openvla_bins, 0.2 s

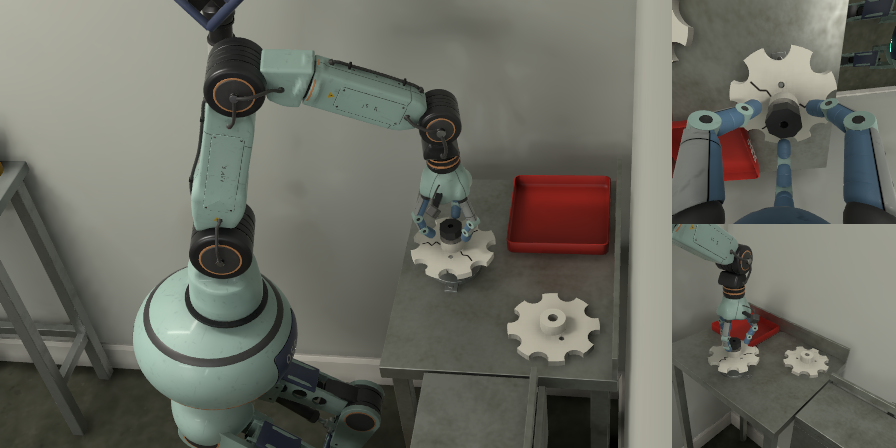R 212 4 1936, 15 73 66, -66 -42 62, 59, tips 0 -37 147, 32 19 147, -33 19 146. Camera 1425, -16 -73 -66

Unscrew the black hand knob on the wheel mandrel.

128 128 128 141 190 183 105 128 128 128 128 128 128 128 128 128
